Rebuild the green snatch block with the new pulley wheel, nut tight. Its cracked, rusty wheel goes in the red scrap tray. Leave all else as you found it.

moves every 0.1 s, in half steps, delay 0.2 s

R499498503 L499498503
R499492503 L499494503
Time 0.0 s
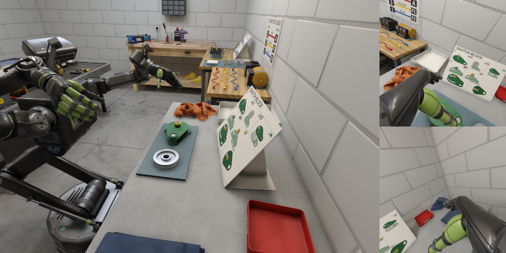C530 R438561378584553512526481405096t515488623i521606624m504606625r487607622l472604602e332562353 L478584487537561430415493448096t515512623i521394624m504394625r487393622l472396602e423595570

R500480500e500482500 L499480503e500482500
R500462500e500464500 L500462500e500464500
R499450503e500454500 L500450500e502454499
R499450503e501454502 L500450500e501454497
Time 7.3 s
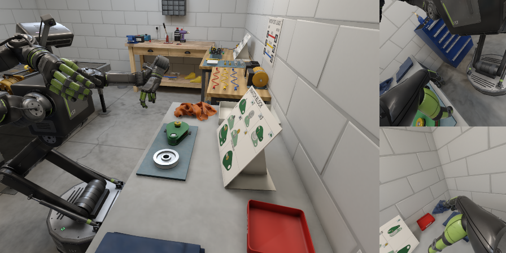C530 R438547378584554512526481405096t515488623i521606624m504606625r487607622l472604602e331547353 L448611499500600501549500587056t515489624i524418625m506418625r490460566l478461560e424601567

B533492492
B545489489
B552487487
B554487486
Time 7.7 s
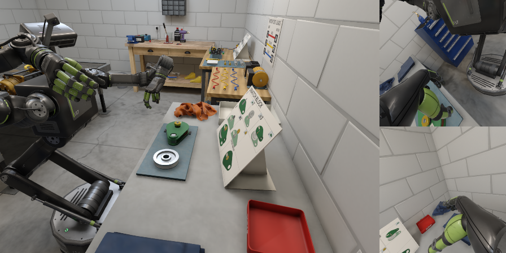C530 R444546374584553510524481405096t515488623i521606624m504606625r487607622l472604602e337547351 L456611495500600500551500586056t515489624i524418625m506418625r490460566l478461560e432601564

B551488488
B543490489
B531493492
B517496496
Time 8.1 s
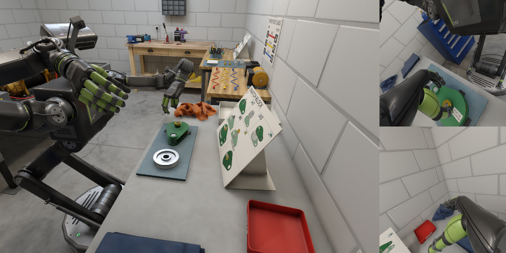C530 R465547362584554507521481404096t515488623i521606624m504606625r487607622l472604602e354547344 L481611482500600501554500584056t515489624i524418625m506418625r490460566l478461560e458601553

hold
hold
hold
hold
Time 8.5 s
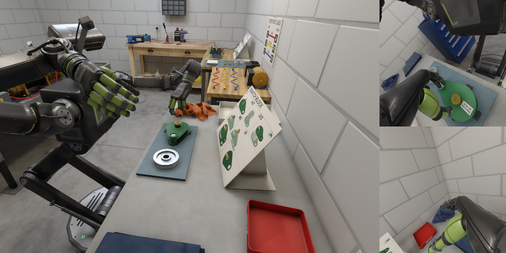C530 R469547359584554506519481404096t515488623i521606624m504606625r487607622l472604602e361547341 L486611478500600501555500584056t515489624i524418625m506418625r490460566l478461560e468601549

hold
L503500501
hold
hold
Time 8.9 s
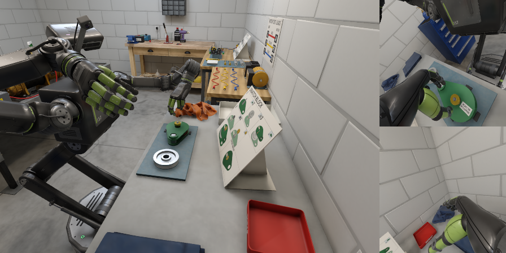C530 R469547359584554506520481404096t515488623i521606624m504606625r487607622l472604602e361547341 L486611479500600501555500584056t515489624i524418625m506418625r490460566l478461560e467601549

hold
R498500501
R500504496499498503500
R498508489500496507500
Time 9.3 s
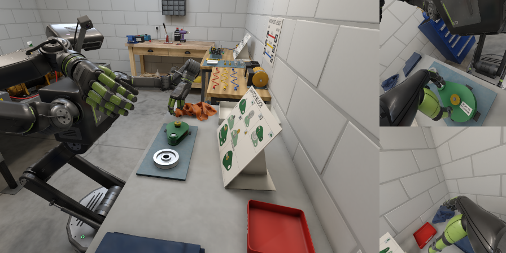C530 R469547359584553506519481404096t515488623i521606624m504606625r487607622l472604602e361547341 L486611479500600501555500584056t515489624i524418625m506418625r490460566l478461560e467601549

R498514485497494511500e494514494
R497520480497492514500e491516494
R495526477498490515500e491524489
R496532474497486518500e493532485
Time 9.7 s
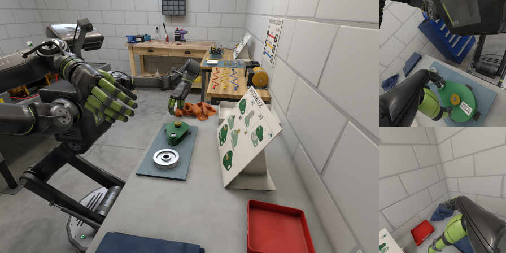C530 R468550356581559509524481405096t515488623i521606624m504606625r487607622l472604602e360549340 L486611479500600501555500584056t515489624i524418625m506418625r490460566l478461560e467601549

R498538473496482519500e495536484
R501544476494478520500e496540482
R502548480494472520500e498544482
R504550483494468520500e500548481
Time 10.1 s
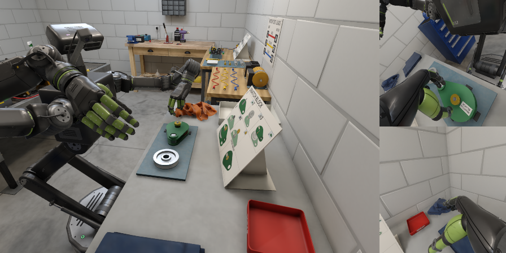C530 R467558350570569516537483409096t515488623i521606624m504606625r487607622l472604602e359556337 L486611479500600501555500584056t515489624i524418625m506418625r490460566l478461560e467601549

R507554489492464517500e507550481
R513556494491458515500e512552481
R517556501489454512500e517552482
R520556509486452508500e523552484
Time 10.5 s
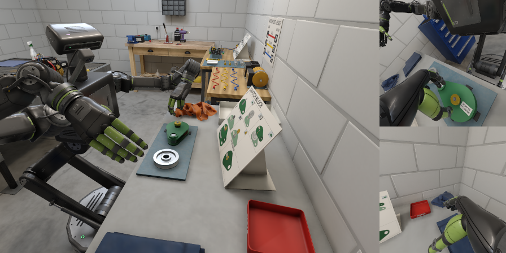C530 R468570347555579528561486422096t515488623i521606624m504606625r487607622l472604602e359566333 L486611479500600501555500584056t515489624i524418625m506418625r490460566l478461560e467601549

R525552517486450504500e533550484
R530548521484448501500e534546486
R534546528481446496500e538542486
R534544533480448491500e540536489
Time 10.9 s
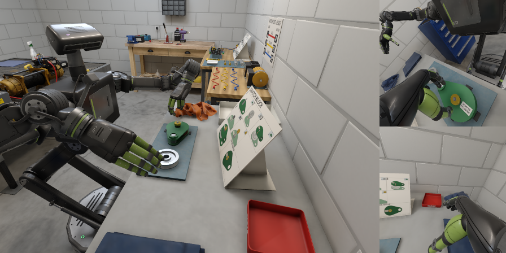C530 R472583349538584538585484451096t515488623i521606624m504606625r487607622l472604602e364578329 L486611479500600501555500584056t515489624i524418625m506418625r490460566l478461560e467601549

R538538538481448488500e542532492
R537534541480450487500e546530495
R538530542478454483500e546522498 Le501498502
R538526542478458480500e546516498
